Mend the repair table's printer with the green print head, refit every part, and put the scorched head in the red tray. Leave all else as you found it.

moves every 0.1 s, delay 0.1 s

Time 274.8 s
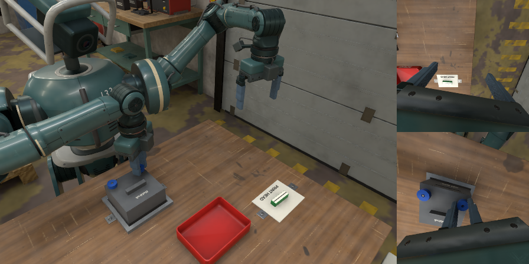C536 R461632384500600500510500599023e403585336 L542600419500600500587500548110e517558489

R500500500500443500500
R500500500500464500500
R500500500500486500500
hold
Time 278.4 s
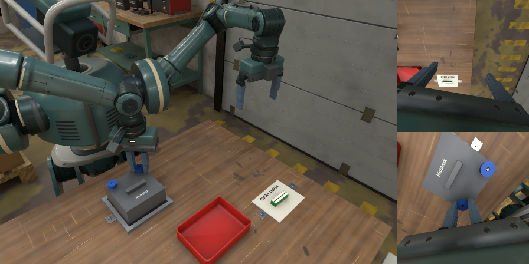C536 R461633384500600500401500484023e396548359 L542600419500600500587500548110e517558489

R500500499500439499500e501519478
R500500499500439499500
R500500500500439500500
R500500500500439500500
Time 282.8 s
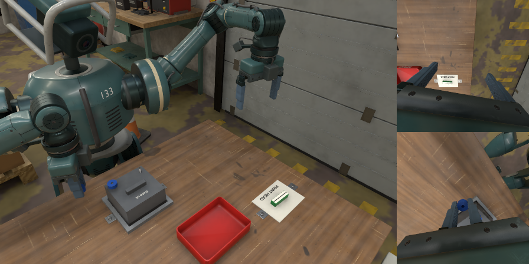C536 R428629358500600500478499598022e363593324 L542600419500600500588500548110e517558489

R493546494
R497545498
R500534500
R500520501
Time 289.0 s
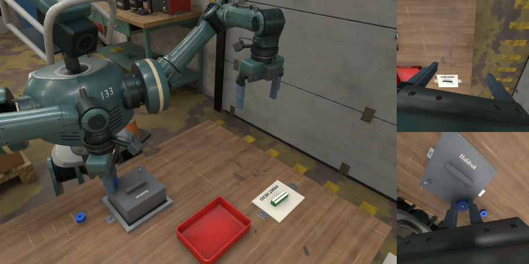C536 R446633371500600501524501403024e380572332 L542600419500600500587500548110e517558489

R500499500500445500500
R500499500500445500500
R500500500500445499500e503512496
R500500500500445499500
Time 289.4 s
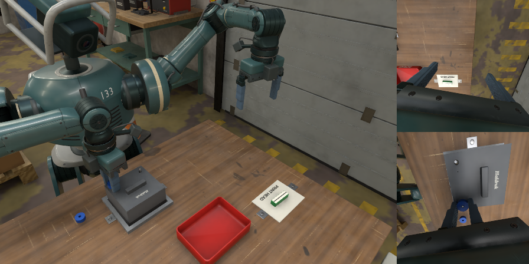C536 R446633370499600501586501450024e382579330 L542600418500600500588500548110e517558489

R500499501500445500500
R500499501500444500500
R500499500500445499500
R500499500500445499500e502510498
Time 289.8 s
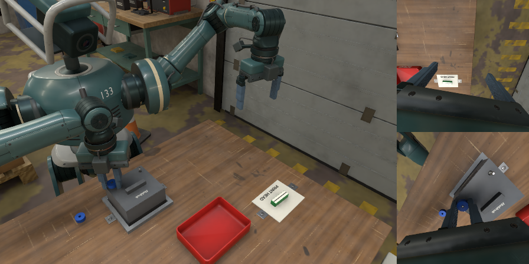C536 R446633371499600500596501527024e383585328 L542600419500600500587500548110e517558489

R500499500500445500500
R500499500500445500500
R500499500500445499500
R500499500500445499500
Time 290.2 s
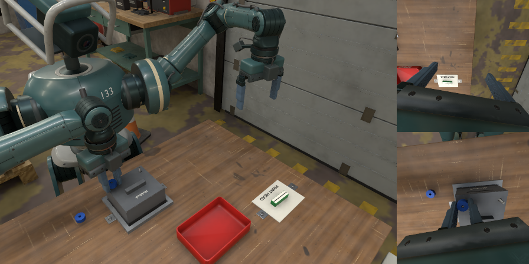C536 R446633371499600500557501582024e384588328 L542600419500600500588500548110e517558489

R500499500500444500500e502508499
R500499500500456500500
R500499500500478500500
hold
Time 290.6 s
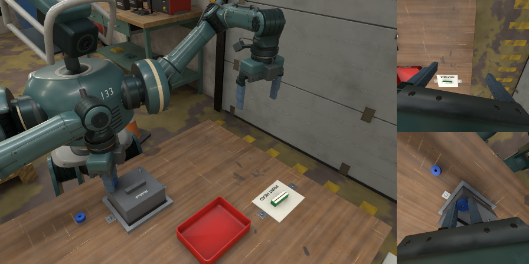C536 R446633371500600499491501600024e385592327 L542600419500600500587500548110e517558489

hold
R500499500500524500510
R500500500500547500509
R500500500500557500500
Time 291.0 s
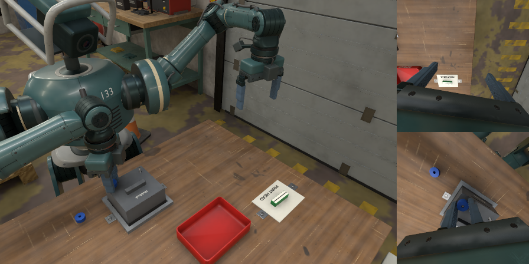C536 R446633371499600499523501597033e385591328 L542600419500600500587500548110e517558489

R499500500500558500500e495487501
R500500500500559500500
R500500500500558500500
R500500500500558500500e495488502
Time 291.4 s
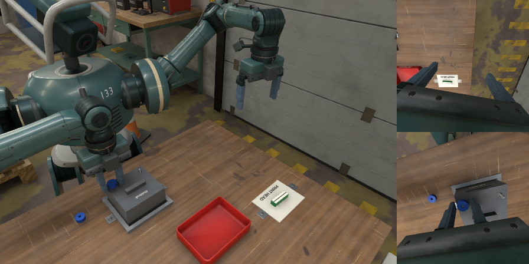C536 R446633371499600500588501548033e384586328 L542600419500600500587500548110e517558489

R500500500500558500500
R500500500500558500500
R500500500500558500500e495486503
R500500500500558500500
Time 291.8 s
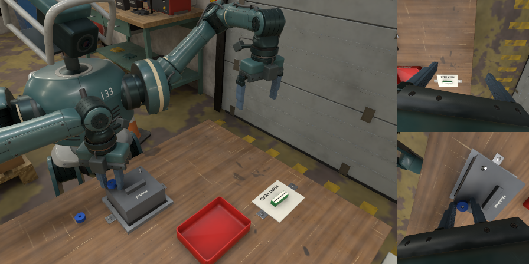C536 R446633371499600500594501466033e382580330 L542600419500600500587500548110e517558489

R500500500500558499500
R500500500500558500500e495484505
R500500500500558500500
R501500500500558500500
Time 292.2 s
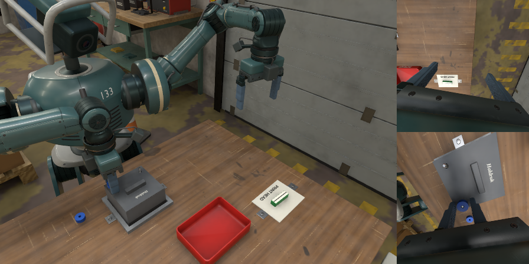C536 R446633370500600500547501412033e381575331 L542600418500600500587500548110e517558489

R500500500500558500500
R500500500500558500500e497482509
R500500500500558500500
R500499500500559500500
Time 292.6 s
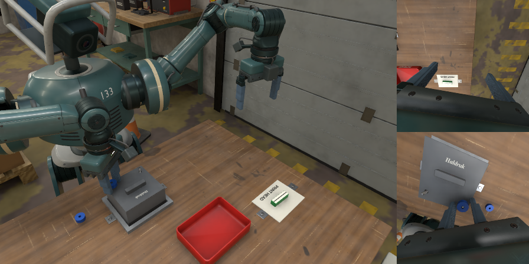C536 R446633371500600500455500411033e379567335 L542600419500600500587500548110e517558489

R500500500501558500500
R500500500501558500500e499480513
R500500500500558500500
R500499500500558501500
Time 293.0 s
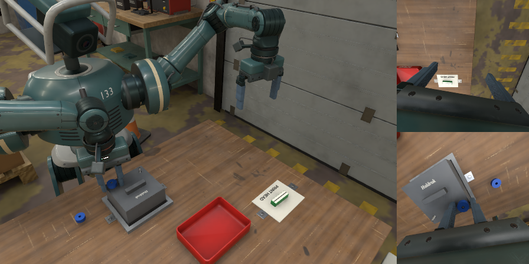C536 R446633370501600500403501474033e379559340 L542600419500600500588500548110e517558489

R500500500500558501500
R501500500500558500500
R500500500500550500486
R500500500500510500500
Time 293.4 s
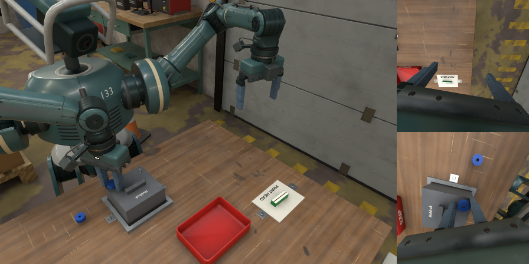C536 R446634370500600499415501552029e379551347 L542600419500600500587500548110e517558489

R500500500500466500500
R500500500500443500500
R500500500500439500500e499519483
R500500500500439500500
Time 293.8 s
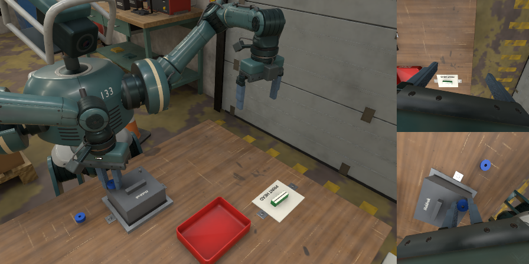C536 R446633370500600500401500490023e379557341 L542600418500600500587500548110e517558489

R500500500500439499500
R500500500500439499500
R500500500500438500500
R500500500500439500500e502518490
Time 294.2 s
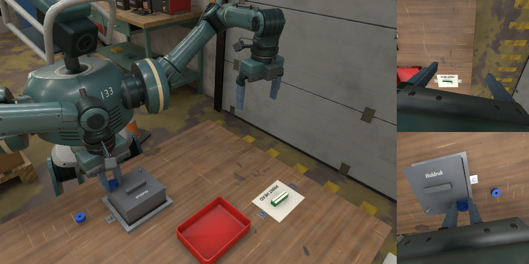C536 R446633370500600500445500416023e379566335 L542600419500600500587500548110e517558489

R500500500500439500500
R500500500500439500500
R500500500500439500500
R500500500501439500500e502515494
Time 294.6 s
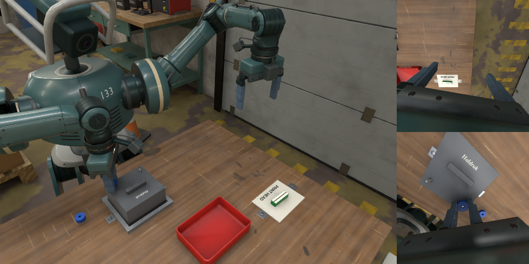C536 R446633371500600500530500405023e381574332 L542600419500600500588500548110e517558489

R500500500501439500500
R500500500500439500500
R500500500500438499500
R500500501500439500500
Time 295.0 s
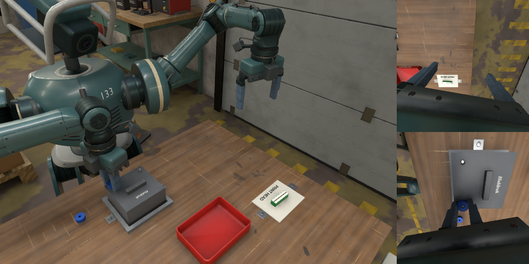C536 R446633370500600500593501463023e382580329 L542600419500600500588500548110e517558489

R500500501500439500500e504512497
R500500500500439500500
R500500500500438500500
R500499500500438500500
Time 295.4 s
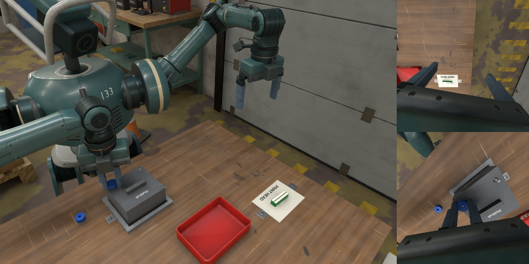C536 R446633371499600500587501549023e384586328 L542600419500600500587500548110e517558489

R500499500500439500500e503511498
R500499500500439500500
R500499500500439500500
R500499500500438500500
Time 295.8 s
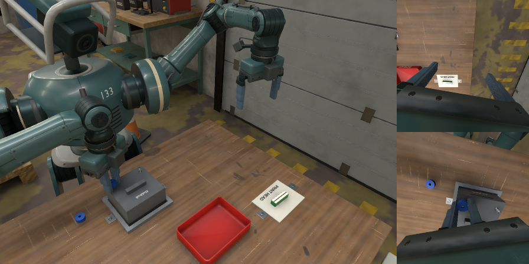C536 R446633371500600499517501598023e385591327 L542600419500600500587500548110e517558489

R500499501500443500500e502508499
R500499501500463500500
hold
hold
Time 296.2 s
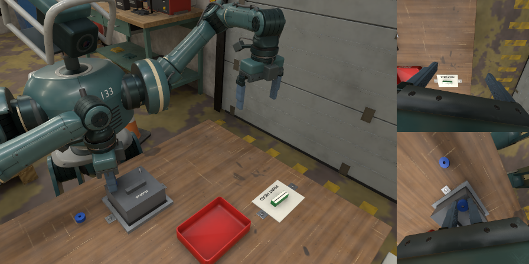C536 R446633371500600499463501593023e386594327 L542600419500600500588500548110e517558489

hold
R500500500500524500510
R500500500500549500500
R500500499500560500500
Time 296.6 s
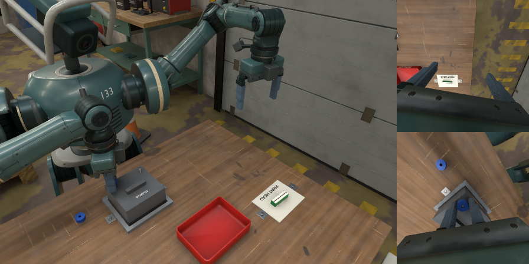C536 R446633371500600499496501600033e386592327 L542600419500600500587500548110e517558489

R499501499500561500500e495487501
R499501500501561500500
R500500500500561500500
R500500500500561500500
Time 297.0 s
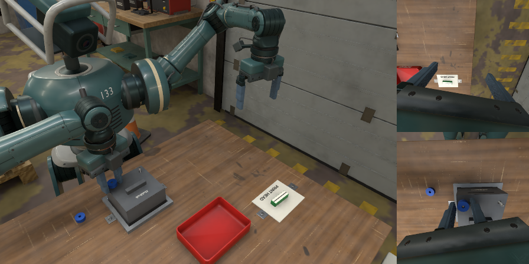C536 R446633371499600500567500574033e384588328 L542600419500600500587500548110e517558489

R500500501500561500500e496485503
R500500500500561500500
R500500500500561500500
R500500500500562500500
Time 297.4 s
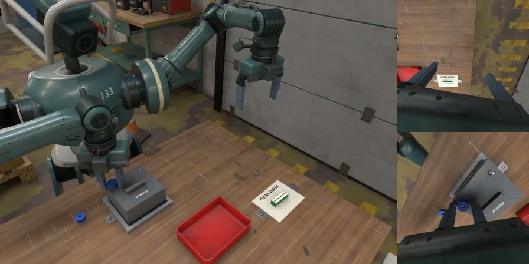C536 R446633371499600500599501484033e383582329 L542600419500600500588500548110e517558489

R500499500500561500500e495484504
R500500500500561500500
R500500500500561500500
R500500500500561500500e496484506
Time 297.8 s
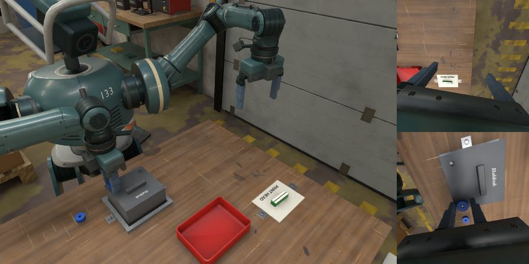C536 R446633371500600500550501413033e381576331 L542600419500600500587500548110e517558489

R500500500500561500500
R500500500500561500500
R500500500500561500500e497481509
R500500500500561500500
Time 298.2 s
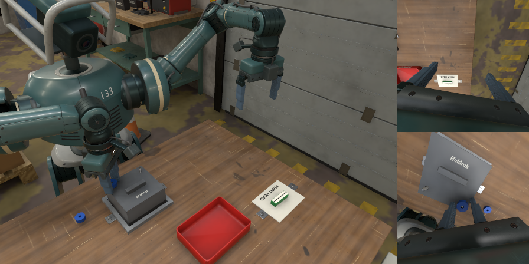C536 R446633370500600500475500403033e380570333 L542600419500600500587500548110e517558489

R500499500500561500500
R500500500500562500500e498480513
R500500500500561500500
R500500500500561500500
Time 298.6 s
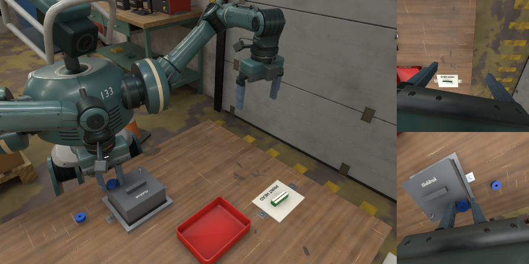C536 R446633370501600500405500469033e379560339 L542600419500600500587500548110e517558489

R500499500501561500500
R500499500501561500500e500478519
R501500500500553500486
R501500500500512500500
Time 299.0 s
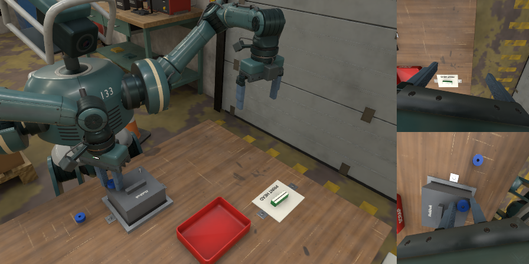C536 R446633370501600499414501551033e379551347 L542600419500600500588500548110e517558489

R500500500500467500500
R500500499500443500500
R500500499500439500500
R500500500500439500500
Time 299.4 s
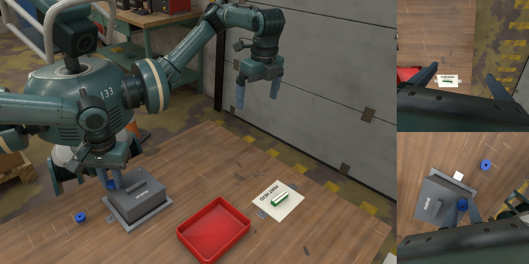C536 R446633371500600500401500489023e379558341 L542600419500600500587500548110e517558489

R500500500500439499500
R500500500500439499500
R500500500500439499500e501517490
R500500500500439499500
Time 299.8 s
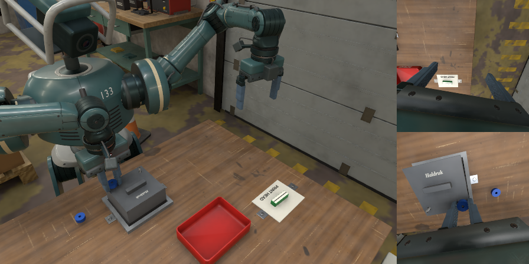C536 R446633370500600501436501423023e379565336 L542600419500600500587500548110e517558489

R500500500500439500500
R500500500500439500500
R500500500500438499500
R500500501500438499500e503515494
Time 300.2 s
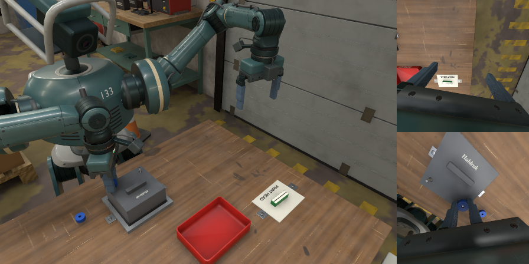C536 R446633370500600500531500405023e381575331 L542600419500600500588500548110e517558489

R500500501500439500500
R500500501500439500500
R500500500500439500500
R500500500500439500500e504513497
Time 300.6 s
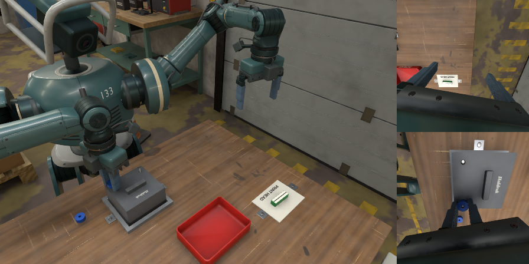C536 R446633371500600500593501464023e382581329 L542600419500600500587500548110e517558489

R500500500500439500500
R500500500500439500500
R500500500500439500500
R500500500500438500500e503511498
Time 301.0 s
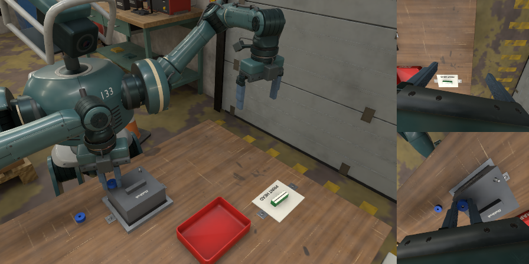C536 R446633371499600500587501549023e384587328 L542600419500600500588500548110e517558489

R500500500500438500500
R500500500500439500500
R500500500500439500500
R500500500500439500500
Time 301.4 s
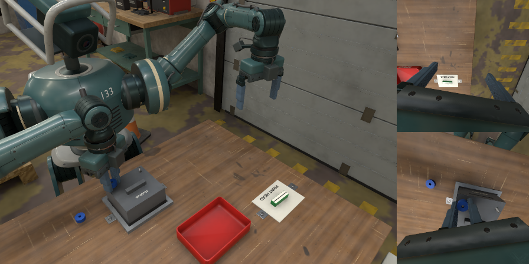C536 R446633371500600499528501596023e385590328 L542600419500600500587500548110e517558489

R500500500500443500500e502508499
R500500500500463500500
hold
hold
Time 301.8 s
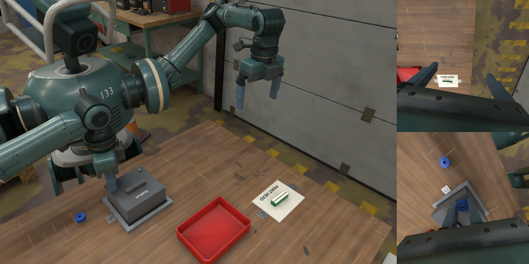C536 R446633371500600499463501593023e386594327 L542600419500600500587500548110e517558489

R500500500500500500500
R500500500500504500510
R500500500500524500500
R499500500500547500500
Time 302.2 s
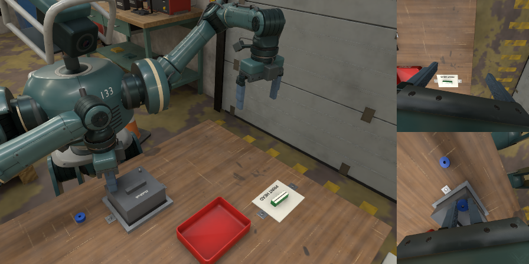C536 R446633371500600499476501597032e386594327 L542600419500600500587500548110e517558489

R500500500500559500500
R500500500500561500500e496488501
R500500500500561500500
R500500500500561500500
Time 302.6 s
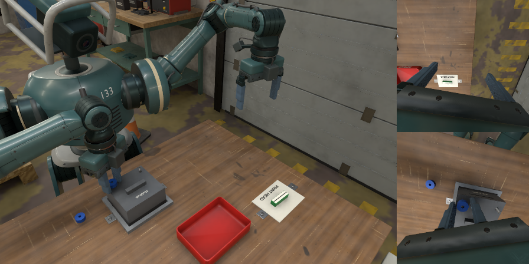C536 R446633371499600499558501581033e385589328 L542600419500600500587500548110e517558489

R500500500500561500500e495486502
R500500500500561500500
R500500500500562500500
R500500500500562500500
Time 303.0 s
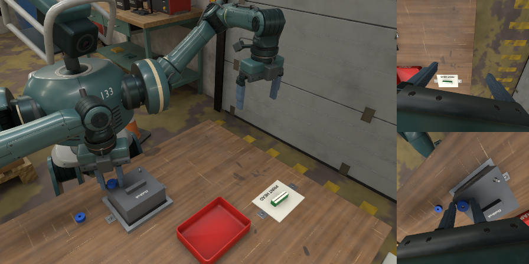C536 R446633371499600500600501506033e383584329 L542600419500600500587500548110e517558489

R500500500500561500500e495485503
R500500500500561499500
R500500500500561500500
R500500500500561500500e496484506
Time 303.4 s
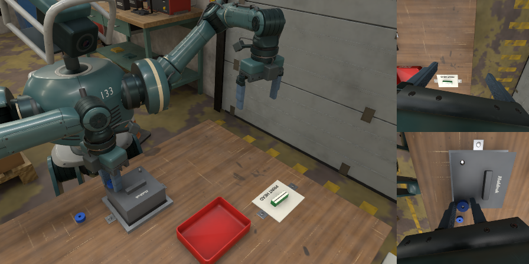C536 R446633371500600500568501426033e381578330 L542600419500600500587500548110e517558489

R500499500500561500500
R500499500500561500500
R500500500500561500500
R500500500500561500500e497481509
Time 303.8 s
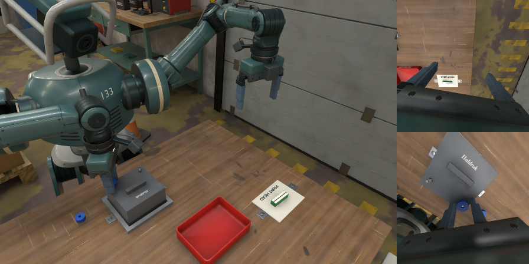C536 R446633370500600500497500400033e380572332 L542600419500600500587500548110e517558489

R500500500500561500500
R500500500500561500500
R500500500501561500500e498480512
R500500500501561500500
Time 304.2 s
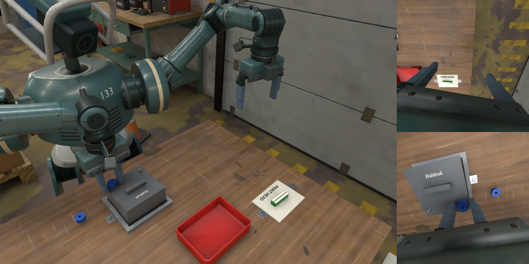C536 R446633370500600500414501448033e379563338 L542600418500600500588500548110e517558489

R501500500500561500500
R500500500500561501500
R500499500500561500500
R500499500500553500486
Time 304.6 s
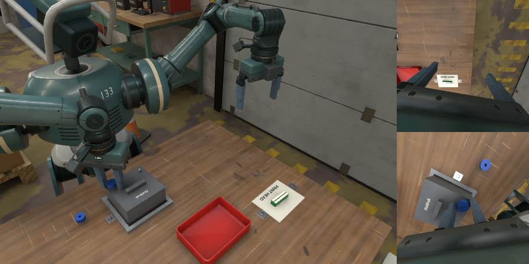C536 R446633370500600500403500523033e379556342 L542600419500600500587500548110e517558489

R500500500500512500500
R501500500500467500500
R500500500500444500500e500518485
R500500500500439500500
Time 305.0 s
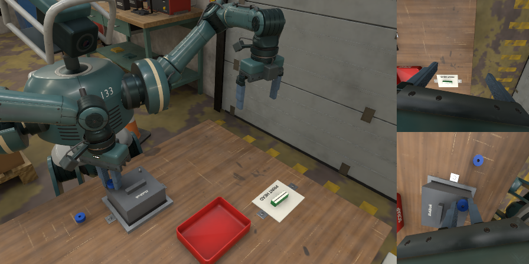C536 R446633370500600500401500512023e379556342 L542600418500600500587500548110e517558489

R500500500500438500500
R500501500500438499500
R500501500500439499500
R500501500500439500500e502517490
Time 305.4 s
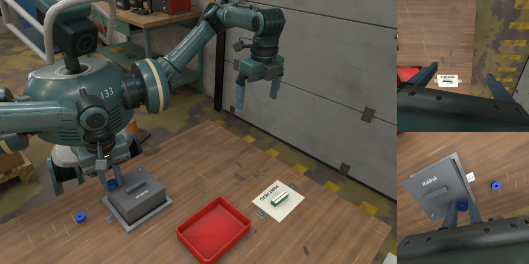C536 R446633371501600500428500430023e379565336 L542600419500600500588500548110e517558489

R500501500500439500500
R500501500500439500500
R500501500500439500500
R500501500500439500500
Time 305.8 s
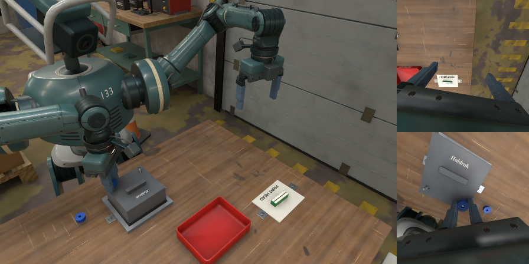C536 R446633371500600500509500400023e380573332 L542600419500600500588500548110e517558489

R500501500500438500500
R500501500500439500500e503514495
R500501500500439500500
R500501500500438500500
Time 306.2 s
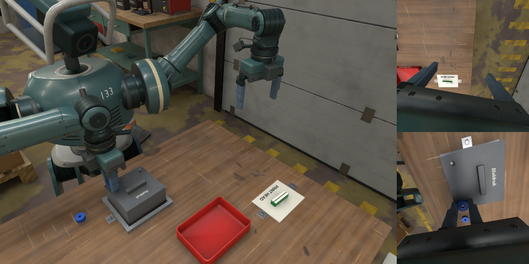C536 R446633370499600500583501444023e382579330 L542600419500600500588500548110e517558489

R500501501500438500500
R500501501500439500500
R500501501500439500500e503512497
R500501500500439500500
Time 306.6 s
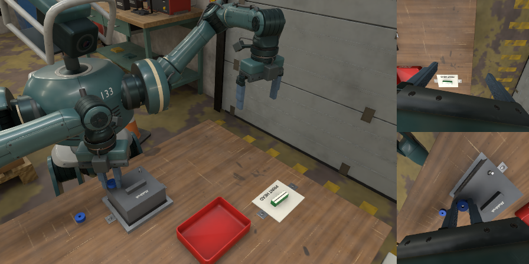C536 R446633371499600500598501518023e383584329 L542600419500600500587500548110e517558489

R499501500500438500500
R499501500500438500500
R500500501500438500500
R500500501500439500500e503509499
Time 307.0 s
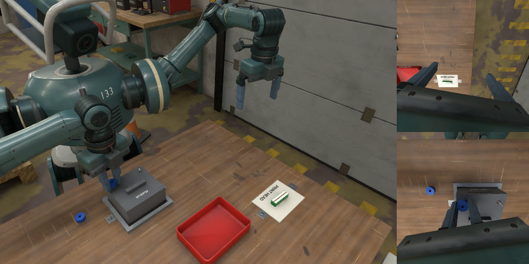C536 R446632371500600499538501593023e385591327 L542600419500600500587500548110e517558489

R500500501500439500500
R500500500500443500500
R500500500500463500500
R500500500500486500500
